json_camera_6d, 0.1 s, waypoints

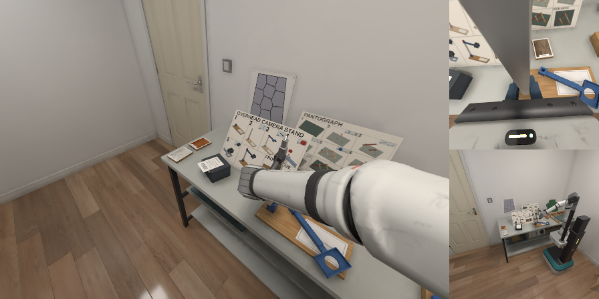R 171 130 583, 45 24 86, 77 38 -51, 20. Base. Head 42 36. Camera 635, 0 -81 -59
{"arm": {"position": [0.171, 0.130, 0.583], "rotation": [0.450, -0.893, 0.012, 0.770, 0.381, -0.512], "gripper": 0.020}, "base": [0.000, 0.000, 0.000], "head": [0.731, 0.627]}

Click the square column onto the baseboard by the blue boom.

{"arm": {"position": [0.175, 0.132, 0.587], "rotation": [0.463, -0.887, -0.003, 0.747, 0.391, -0.538], "gripper": 0.000}, "base": [0.001, 0.000, 0.000], "head": [0.728, 0.626]}
